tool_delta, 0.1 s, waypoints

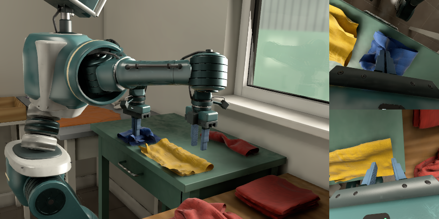R 130 381 1089, 0 100 0, 56 0 -83, 38. L -97 430 1339, 0 100 1, -73 -1 68, 2. Base. Camera 1291, 1 24 97, 100 -4 0

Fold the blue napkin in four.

R500500500 L483496506500500476498 B499500500
